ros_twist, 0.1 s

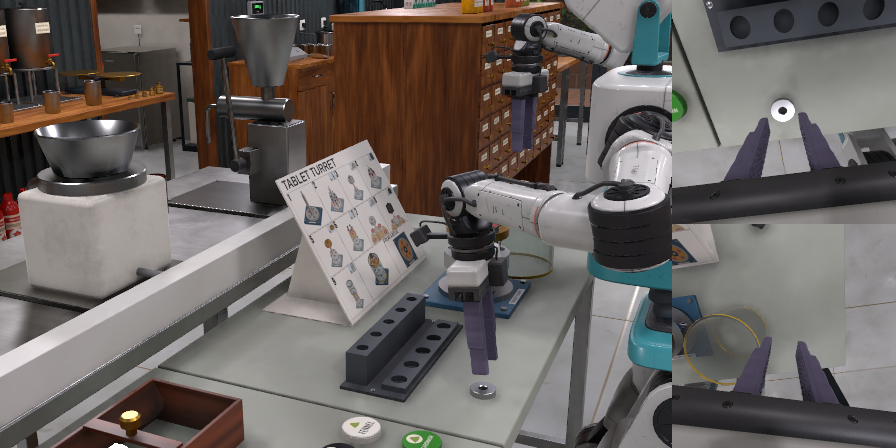R 359 -335 247, 0 0 -100, -26 -97 0, 35. L 228 376 58, -14 -1 -99, 3 -100 0, 42. Base. Camera -76 1468 614, 43 -85 -29, -89 -45 -2

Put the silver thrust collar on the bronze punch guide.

right_twist: {linear: {x: 0.000, y: 0.000, z: 0.000}, angular: {x: 0.00, y: 0.00, z: 0.00}}
right_gripper: {position: 0.035}
left_twist: {linear: {x: 0.000, y: 0.000, z: 0.000}, angular: {x: 0.00, y: 0.00, z: 0.00}}
left_gripper: {position: 0.054}
cmd_vel: {linear: {x: 0.000, y: 0.000}, angular: {z: 0.00}}
